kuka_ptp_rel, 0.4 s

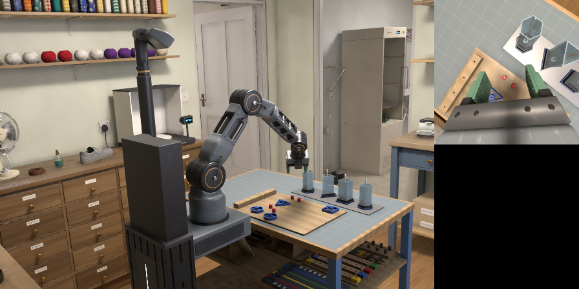R joints 8 32 100 54 35 86, 609 15 154, 43 41 -80, 70 -71 1, 67. Torso joints 555. Base. Camera -852 -1131 695, 64 74 -22, 75 -66 -6

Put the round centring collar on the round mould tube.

PTP_REL {A1 6.52, A2 -5.88, A3 15.06, A4 5.72, A5 6.38, A6 -23.73}
